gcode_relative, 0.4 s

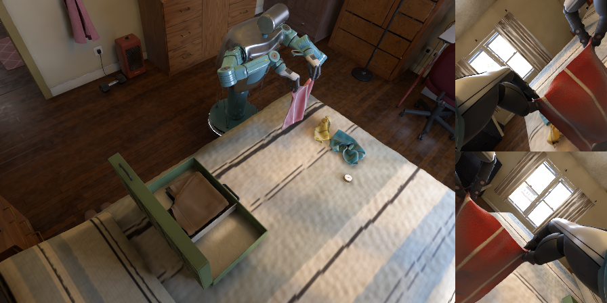R 563 -161 349, 40 7 -91, 90 16 41, 0, tips 14 36 126, 21 50 125, 3 50 125. L 566 22 348, 40 -10 -91, -88 22 -42, 0, tips 15 -34 124, 21 -49 125, 5 -48 125. Base. Camera 1192 -1385 1409, -41 46 -79, 68 73 7

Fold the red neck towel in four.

T1 G91 G1 X3.8 Y-21.0 Z31.0 A0.6 B-3.0 C1.0 S0.0
T2 G91 G1 X3.3 Y-19.8 Z30.8 A-0.7 B-2.7 C0.8 S0.0
